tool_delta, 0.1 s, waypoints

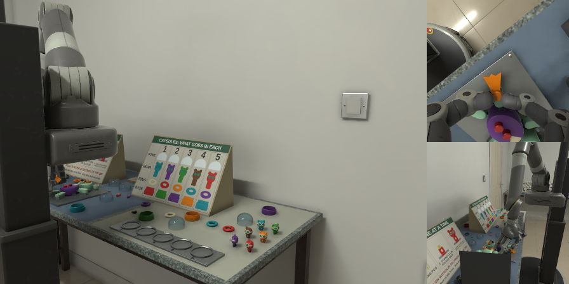R -657 397 1351, -1 100 3, -22 -3 98, 9, tips 0 -19 158, 30 110 168, 0 14 160, -30 111 168. Base. Camera 441, 0 15 99, 100 -1 0

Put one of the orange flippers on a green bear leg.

R499500502500500499491t500501499i500500500m500497499r500500499 B501500500
